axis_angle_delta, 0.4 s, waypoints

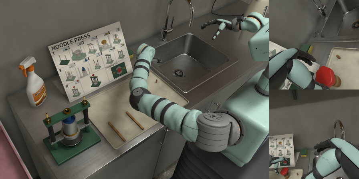R 397 -274 344, 34 73 -60, 92 -40 3, 81, tips 13 -10 103, 18 89 104, 3 90 105. L 593 -39 107, 0 0 -100, -82 57 0, 65, tips 12 -1 105, 18 -78 105, 3 -78 105. Base. Camera -88 760 996, 47 -53 -71, -69 -72 8

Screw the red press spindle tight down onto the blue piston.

right position: 0.0 0.0 0.0
left position: 0.0 0.3 0.0; gripper: 6.5; thumb: 0.0 0.0 0.0; index: 0.0 0.1 0.0; middle: 0.0 0.0 0.0
base: 0.0 0.0 0.0
